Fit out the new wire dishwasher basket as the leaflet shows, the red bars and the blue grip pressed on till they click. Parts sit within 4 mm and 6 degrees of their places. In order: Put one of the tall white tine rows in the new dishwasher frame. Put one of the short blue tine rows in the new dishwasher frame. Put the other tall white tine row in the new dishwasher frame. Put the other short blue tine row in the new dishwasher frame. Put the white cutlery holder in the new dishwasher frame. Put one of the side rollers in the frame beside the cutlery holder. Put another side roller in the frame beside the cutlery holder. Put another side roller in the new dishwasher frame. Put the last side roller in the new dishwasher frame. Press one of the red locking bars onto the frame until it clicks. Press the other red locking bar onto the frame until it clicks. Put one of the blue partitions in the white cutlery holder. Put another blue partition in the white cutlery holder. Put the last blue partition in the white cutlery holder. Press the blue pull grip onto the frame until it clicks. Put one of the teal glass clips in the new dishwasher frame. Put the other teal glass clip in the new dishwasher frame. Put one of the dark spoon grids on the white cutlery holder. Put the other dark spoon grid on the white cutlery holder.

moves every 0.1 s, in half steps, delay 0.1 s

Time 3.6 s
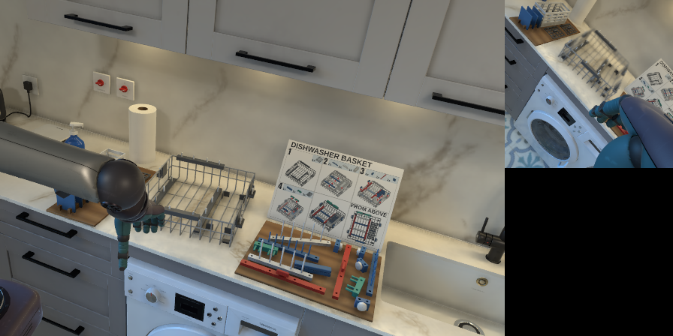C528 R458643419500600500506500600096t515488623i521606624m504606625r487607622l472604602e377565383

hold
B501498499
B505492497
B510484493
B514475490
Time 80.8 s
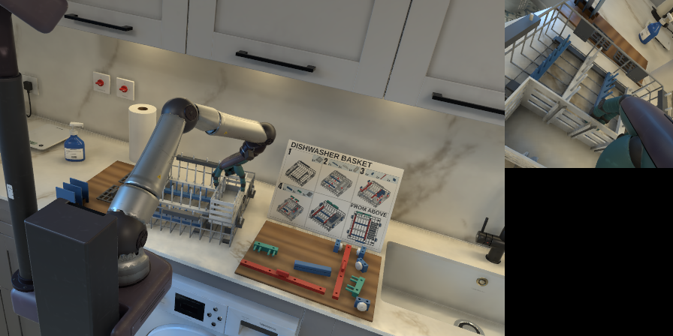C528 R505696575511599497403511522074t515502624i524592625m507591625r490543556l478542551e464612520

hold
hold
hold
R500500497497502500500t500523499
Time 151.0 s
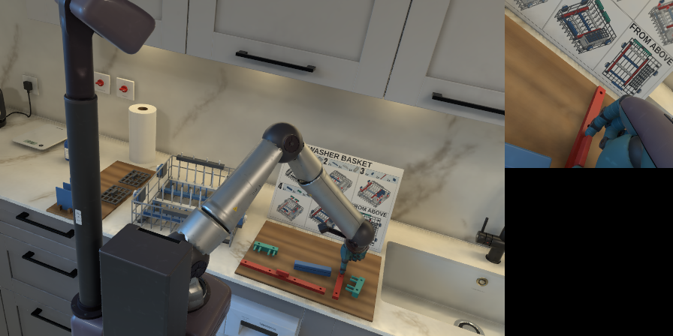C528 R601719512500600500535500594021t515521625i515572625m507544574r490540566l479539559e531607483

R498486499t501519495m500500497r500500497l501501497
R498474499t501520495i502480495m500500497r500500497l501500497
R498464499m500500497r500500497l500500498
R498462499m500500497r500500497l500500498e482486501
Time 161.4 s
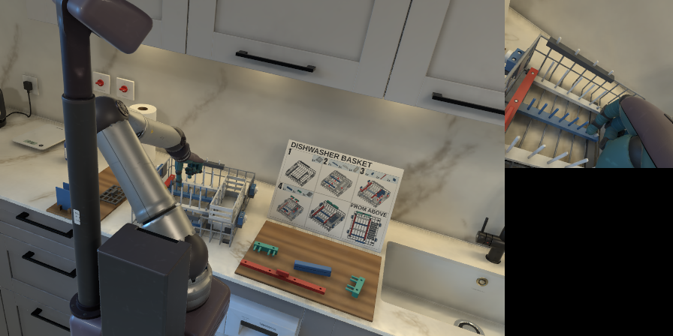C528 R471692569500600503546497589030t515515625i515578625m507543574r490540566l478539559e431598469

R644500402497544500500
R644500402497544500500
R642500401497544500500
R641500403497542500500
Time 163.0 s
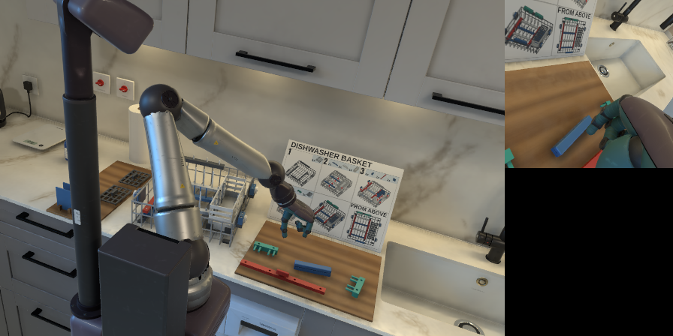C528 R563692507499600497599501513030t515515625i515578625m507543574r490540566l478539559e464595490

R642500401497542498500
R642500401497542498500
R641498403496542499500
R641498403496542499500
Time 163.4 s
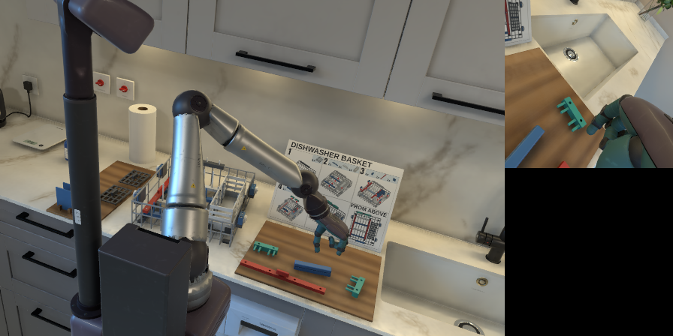C528 R586692491499600495599501489030t515515625i515578625m507543574r490540566l478539559e483601500

R628516410496540499500
R606550424497534498500e616574535
R573576445498524499500e596570528
R541586468e567558520
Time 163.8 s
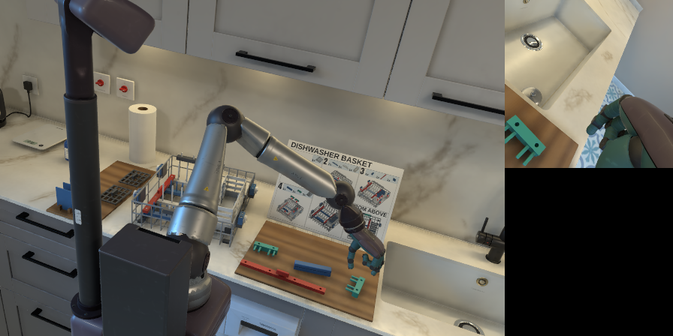C528 R607698477497600493594501467030t515515625i515578625m507543574r490540566l478539559e502612506

R516570485
R504542495
hold
hold
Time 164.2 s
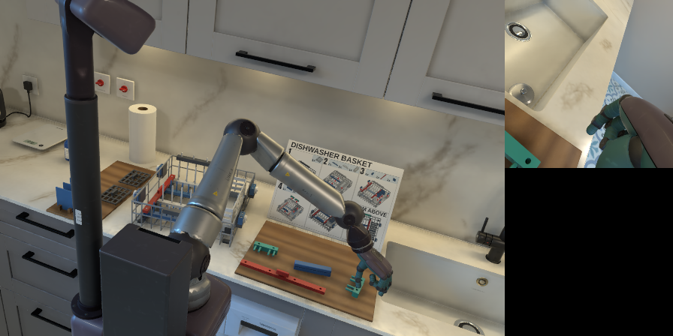C528 R610707475497600493594500465030t515515625i515578625m507543574r490540566l478539559e508617507

hold
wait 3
R496500499
hold
hold
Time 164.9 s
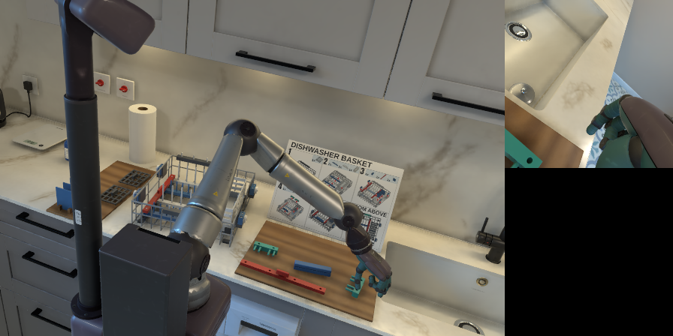C528 R609707475497600493594500465030t515515625i515578625m507543574r490540566l478539559e507617507

R498498499
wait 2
B500503500
B500512500
B501525500
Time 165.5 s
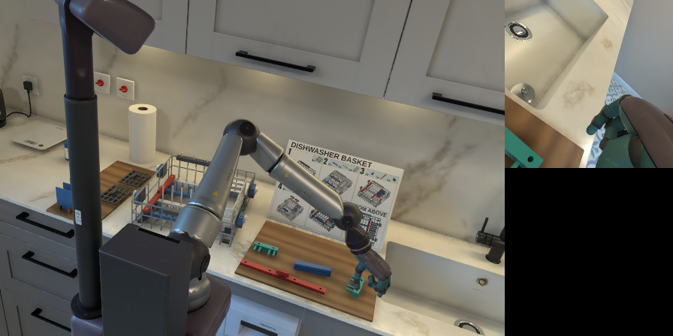C528 R609708475497600493594500465030t515515625i515578625m507543574r490540566l478539559e506617508

B502539500
B502550500
B502559500
B502564500
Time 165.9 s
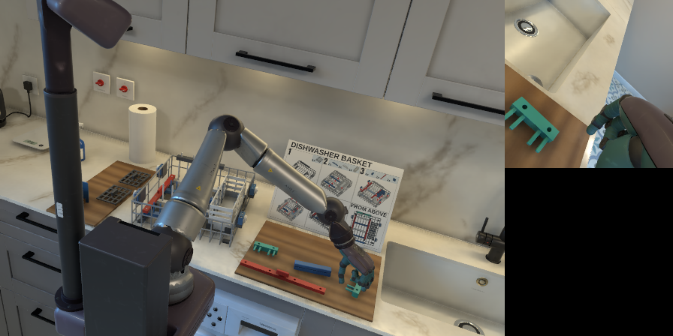C528 R593707482497600493594500465030t515515625i515578625m507543574r490540566l478539559e487617515

B502566500
B502565500
B502562499
B502555499
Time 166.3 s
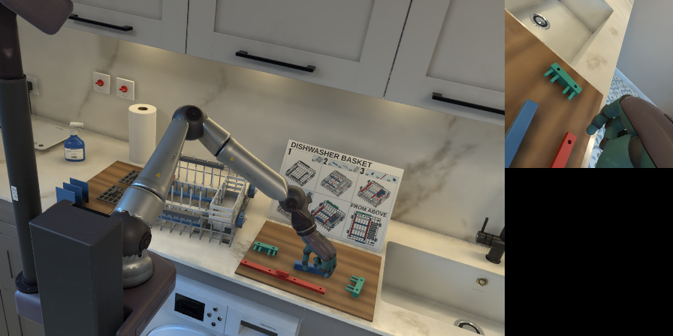C528 R567707492497600493594500465030t515515625i515578625m507543574r490540566l478539559e463617524

B502546500
B501535500
B501522500
hold
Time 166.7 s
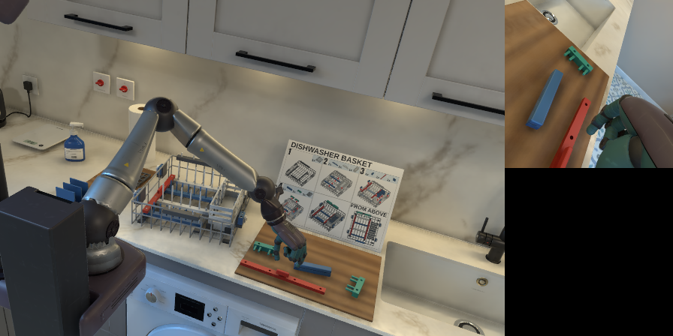C528 R550707498497600493594500465030t515515625i515578625m507543574r490540566l478539559e448617530

hold
hold
hold
hold
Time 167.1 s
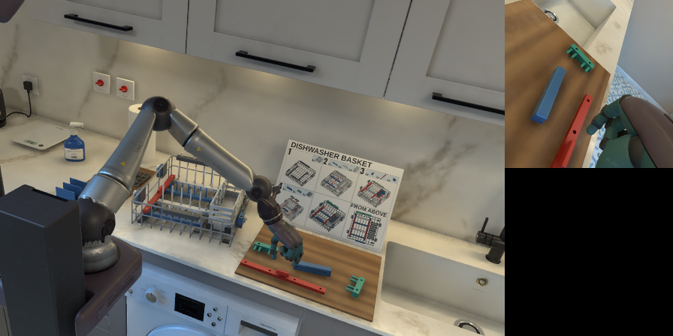C528 R551708498497600493594500465030t515515625i515578625m507543574r490540566l478539559e448617530

hold
hold
hold
R504500495
R506504495
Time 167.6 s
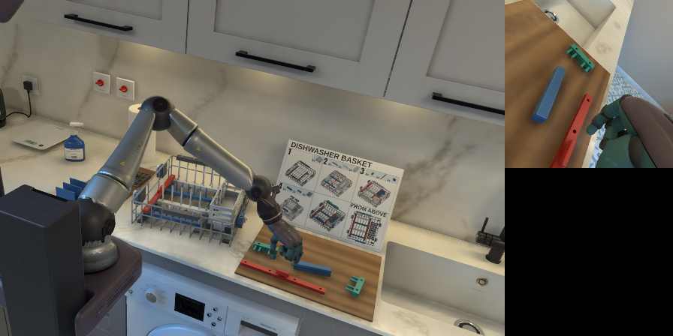C528 R550707498497600493594500465030t515515625i515578625m507543574r490540566l478539559e448617530

R506516495
R504526495
R500524497501500498500
hold
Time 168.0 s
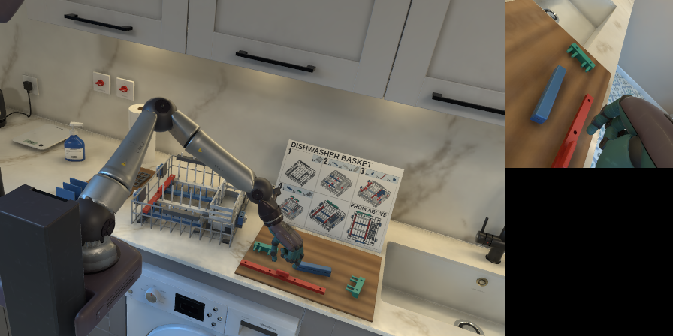C528 R551711498497600493594500465030t515515625i515578625m507543574r490540566l478539559e450618530

hold
hold
hold
R501516498
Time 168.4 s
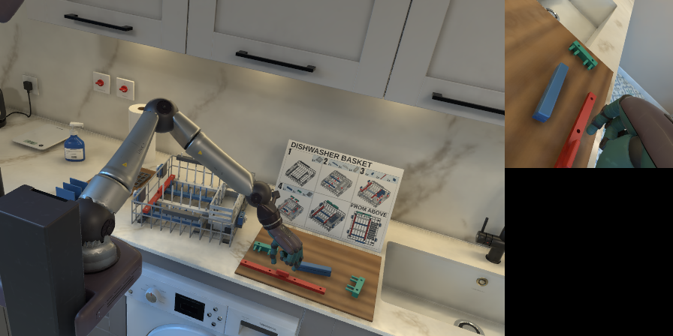C528 R551711498498600494594500465030t515515625i515578625m507543574r490540566l478539559e450618530

R502534497
R501542496
R500540497
hold
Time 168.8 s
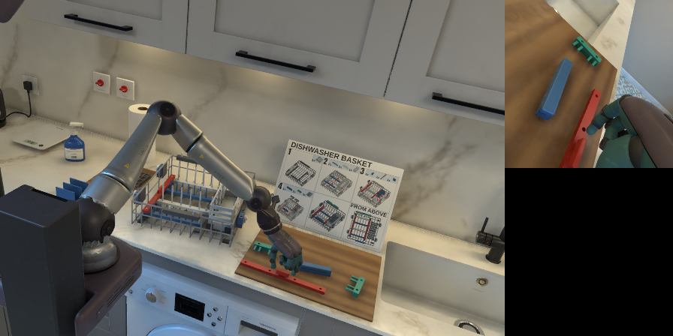C528 R551717498498600494594500465030t515515625i515578625m507543574r490540566l478539559e453620530

R498512499
hold
Rt500506500i500495500
hold
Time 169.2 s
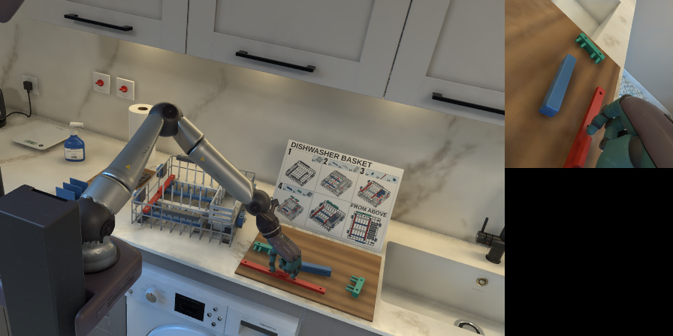C528 R551719498498600494594500465029t515516625i515577625m507543574r490540566l478539559e454621530

Ri500495500
Rt500505499i500495500
Rt500500499i500499500
Rt501507499i501494499r500500499
Rt501515497i502486497m500500497r500500497l501500498
Rt502521495i503481495
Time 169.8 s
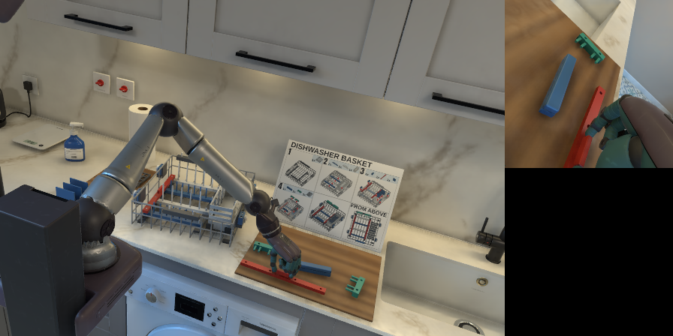C528 R551719498498600494594500465021t515521624i515572625m507543573r490540565l479539559e454621530

Rm500500497r500500497l501501497
R498488499t501520495i502480495m500500497r500500497
R498476499m500500497r500500497l500500498
R498464499m500500497r500500497l500500498
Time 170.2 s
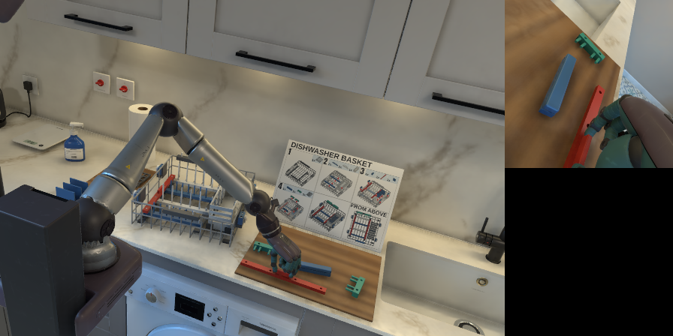C528 R551717498498600494594500465020t515522624i515571625m507543569r490540561l479540555e453620530

R498462496
R497472498t502520495m500500497r500501497l500501498
hold
Rm500500497l500501498
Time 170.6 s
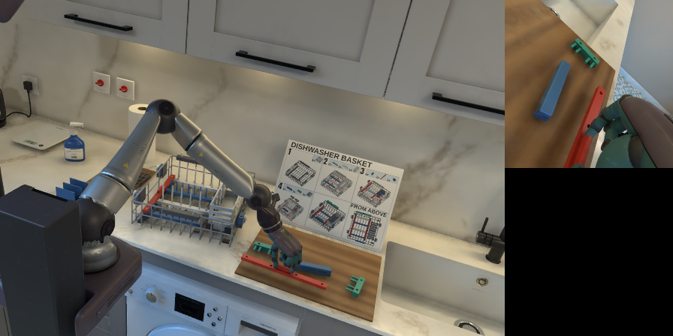C528 R551713497498600494594500465020t515522624i515571625m507544566r490540558l479541553e451618530

Rm500501498r499501499l500501498
hold
hold
R501472498m500501499r500501499
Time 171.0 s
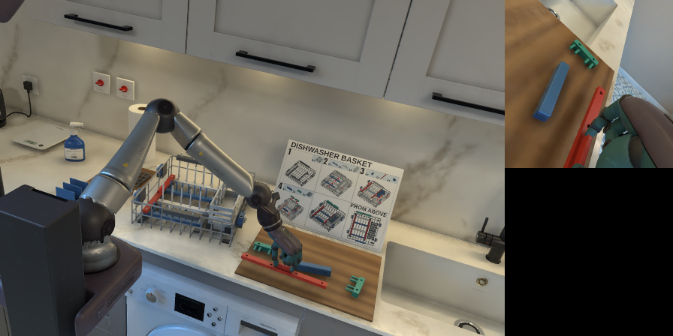C528 R551712498498600494594500465021t515522624i515571625m507544563r490541557l478542551e451618530

R501444498
R500404500500502500500e466474495
R493380502500504500500e455472497
R480372520500512500500e437486511
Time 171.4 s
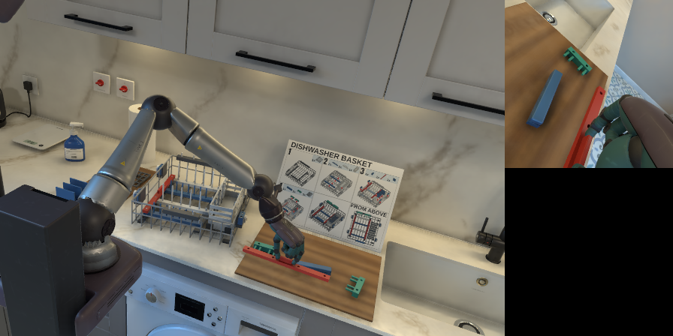C528 R551698498498600494593500464021t515522624i515571625m507545563r490542556l478542551e447614529

R462382544500522500500e424510529
R439416577500538500500
R417450606500552500500
R403478622500562500500
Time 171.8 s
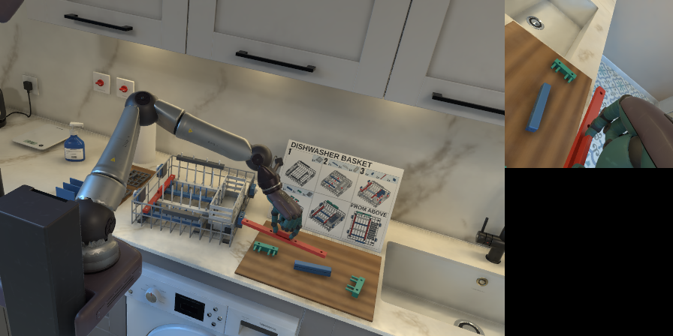C528 R543685508497600495586500449021t515522624i515571625m507545563r490542556l478542551e433619535

R397492630500566500500
R394498631499568502500e438588541
R393500632499568502500
R394502633499570502500
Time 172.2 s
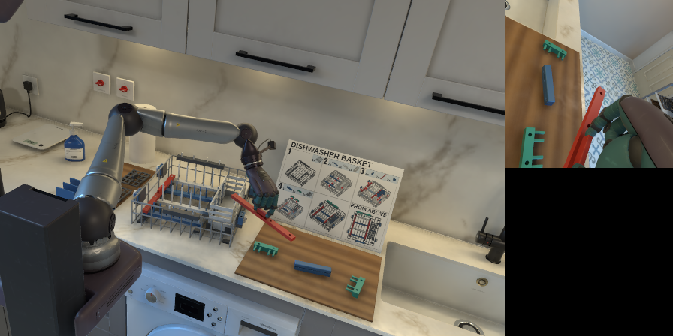C528 R527684529496600496561500421021t515522624i515571625m507545563r490542556l478542551e421633542

R394502633500570500500
R394502633500570500500e506540512
R395502629499568502500e521520505
R405502616500560503500e531494498
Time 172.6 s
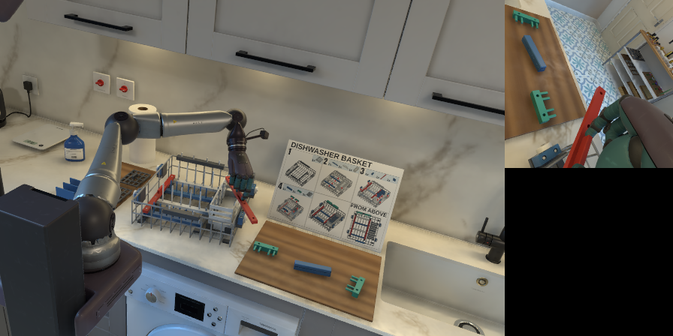C528 R510684552496600498527499404021t515522624i515571625m507545563r490542556l478542551e420639545

R418504601500552503500e539474491
R429504589502546501500e550450482
R439512577502540501500e559440477
R448524564502536501500e567440473
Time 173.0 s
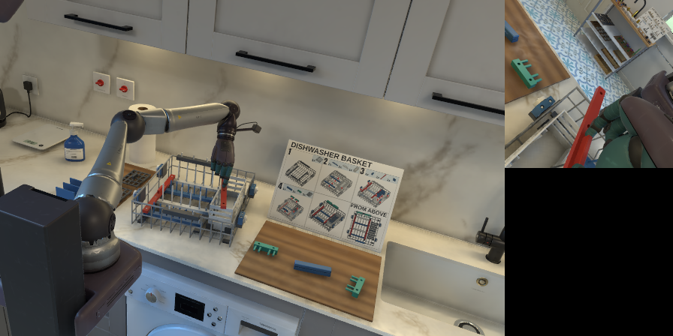C528 R497685567495600498500498400021t515522624i515571625m507545563r490542556l478542551e426633542

R454532556502530501500e573450472
R459540552502528501500e581464470
R468566541503522500500e565492486
R477596528e540522502
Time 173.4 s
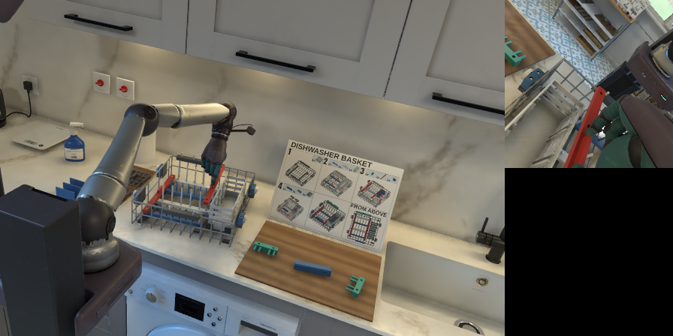C528 R490691576495600499484499401021t515522624i515571625m507545563r490542556l478542551e438626538

R488608513502508501500
R494598505
R498564499
hold
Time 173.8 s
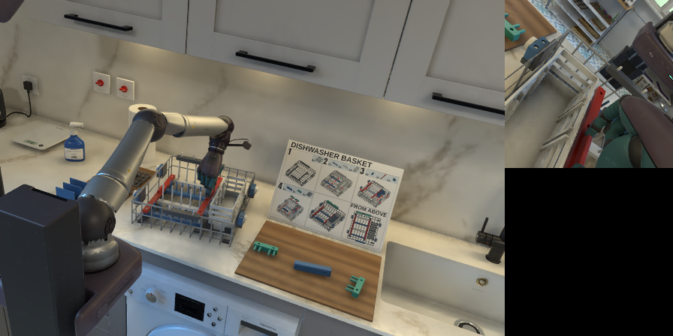C528 R489707579495600500480499402021t515522624i515571625m507545563r490542556l478542551e440633540

hold
R500502497
hold
hold
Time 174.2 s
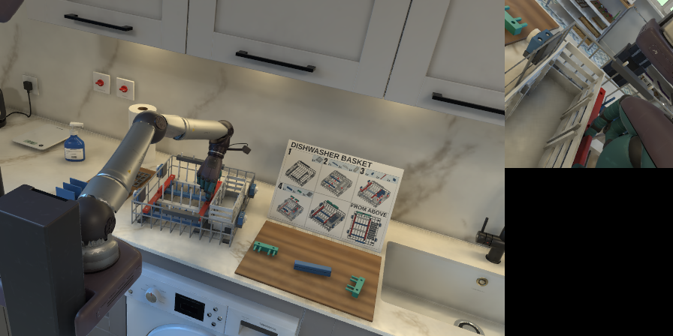C528 R488709578495600500480499402021t515522624i515571625m507545563r490542556l478542551e440633541

hold
hold
R502498497
Rt501519496r500501499
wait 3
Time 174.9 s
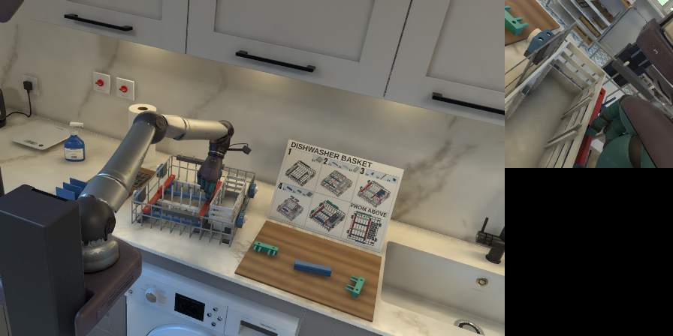C528 R489709578495600500480499402021t515522624i515571625m507545563r490543556l478542551e441633540

R498500496503500500500
R498504496
R498510496
R498514496
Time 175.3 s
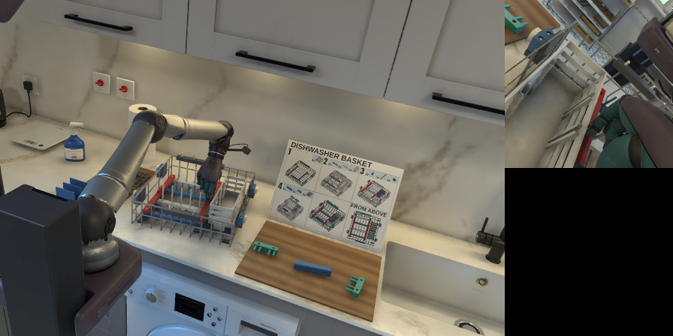C528 R489710578495600501480500402021t515522624i515571625m507545563r490543556l478542551e440633540

R500514497
hold
hold
hold
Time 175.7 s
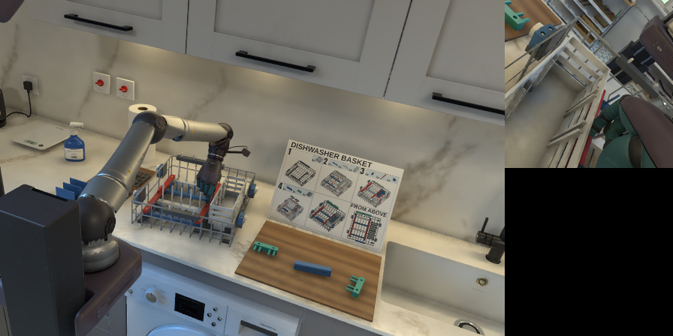C528 R488712578495600501480500402021t515522624i515571625m507545563r490543556l478542551e440633541

hold
R500504497t501522494i503478494
R498510496t501523494
R498516496
R498518496t502523494
R500520497500498500500
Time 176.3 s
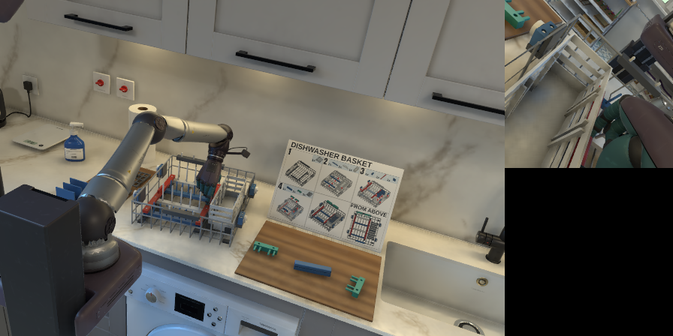C528 R488713578495600501480500402021t514522624i514571625m507545563r490543556l478542551e440634541

R500526497
R500528497
R500526497500500500500
hold
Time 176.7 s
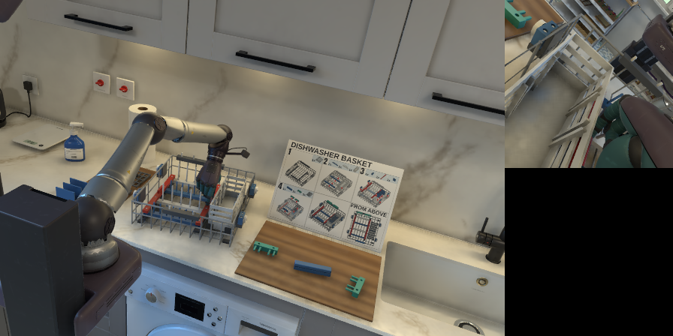C528 R488713578496600501481500402021t515522624i514571625m507545563r490543556l478542551e440634541

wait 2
R500514497
R500502497
R500496497
R498494496
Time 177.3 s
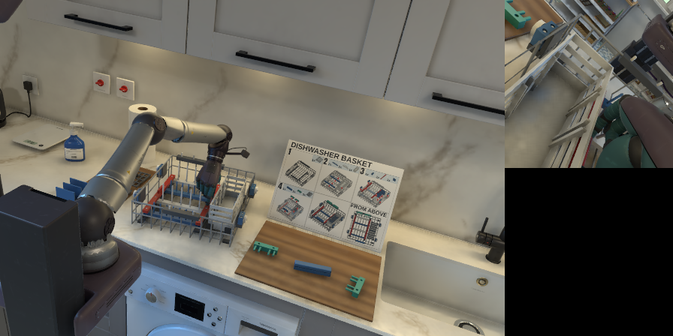C528 R489713578496600501481500402021t514522624i514571625m507545563r490543556l478542551e440634541

R498494496
R498494496
hold
hold
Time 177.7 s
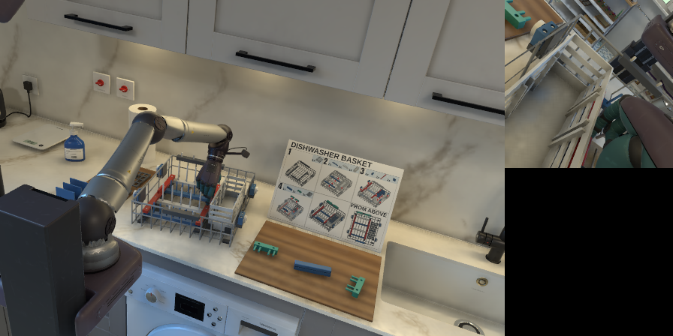C528 R488713578496600501481500402021t515522624i515571625m507545563r490543556l478542551e440634541

Rt501512498i502489498
Rt500501500i500501500
Rt500498500i500502500
Rt500496500i500504500
Rt500494500i500506500m500499503r500499502l500499501
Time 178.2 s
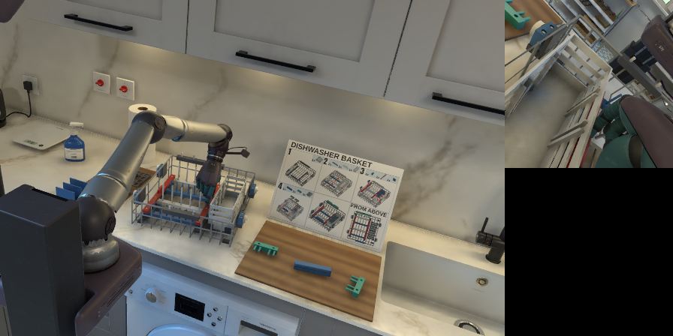C528 R488712578496600501481500402026t515518625i515573625m507545563r490543556l478542551e439633541

Rm500499506r500498506l501497503
Rt500498500r500498506l500499504
Rm500500506r500498504l500499503
R501490498m499500505r500500504l500500502
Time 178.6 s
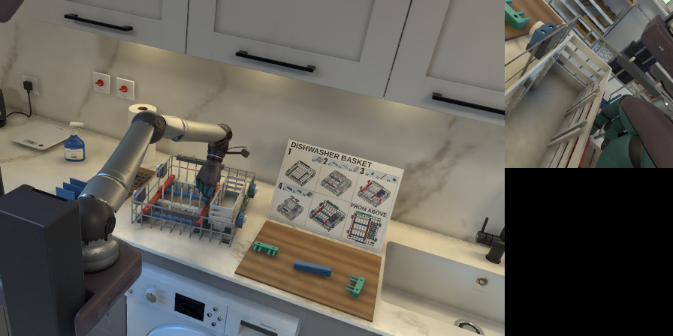C528 R488712578496600501481500402031t515515625i515578625m507544570r490540562l478540555e439633541

R501474498m499499505l500500503
R501448498t500501500r500501503
R501424496r500500502l501500502
R501414496l501500502
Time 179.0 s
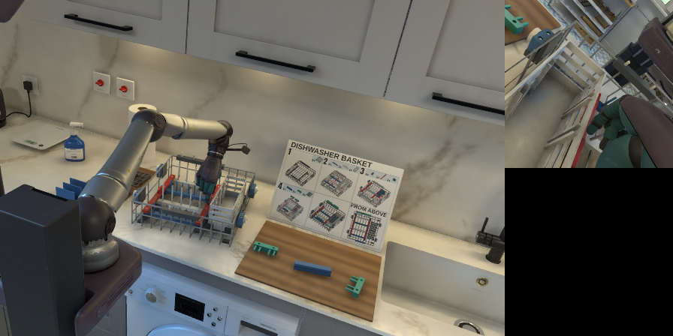C528 R488706578496600501481501402030t515515625i515578625m506543574r490541565l478540558e439630540

R501420496
R500442497l500500501
hold
R500486497
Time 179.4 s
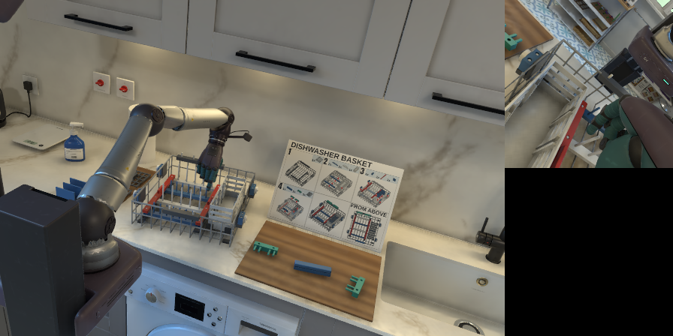C528 R488695578496600501481500402030t515515625i515578625m506543574r490540566l479540559e439626538

hold
hold
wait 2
Rt500497500i501504501m500500504
Rt500489501i501511501m499504521
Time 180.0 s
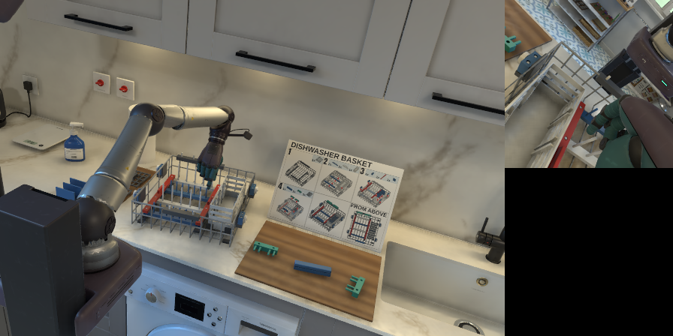C528 R488695578496600501481500402033t515514625i515581626m506543577r490540566l478540559e439626538

Rt500479500i505521500m499525542
Rt500477498i507521498m500549543
Rt500484497i505514498m501557527
Ri504507498
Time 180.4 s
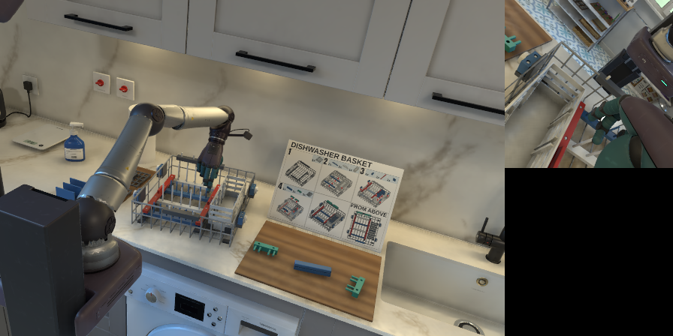C528 R488695578496600501481500402090t515491624i522604625m505588625r490540566l478540559e439626538

Rm501518500
hold
hold
R497498498500498500500t500502501i500501500m500498500
R484492495500488500500t500517502i500490500m500487501
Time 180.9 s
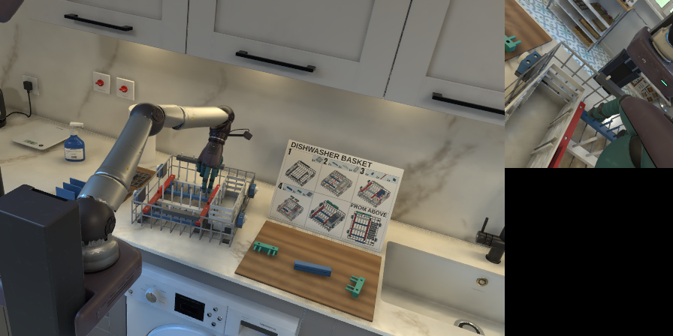C528 R488695578496600501481500402096t515488623i523602625m506606625r490540566l478540559e439626538

R464486496500472500500m500487500
R438484494500452500500i501490499m500488500
R413490493500434500500t500508499i501491499m500488499
R399494492502424501500t500510499i500489500m500488500
